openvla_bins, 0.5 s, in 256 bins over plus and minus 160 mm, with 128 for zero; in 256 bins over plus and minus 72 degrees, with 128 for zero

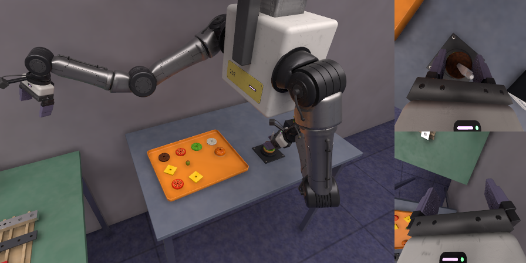R -582 -96 826, -44 75 49, -79 -58 18, 94. L 361 54 1143, -54 31 78, 59 -52 62, 54. Base. Camera 846, 0 -77 -64

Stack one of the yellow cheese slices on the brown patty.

128 128 128 128 128 128 255 128 127 127 128 128 128 194 128 128 128
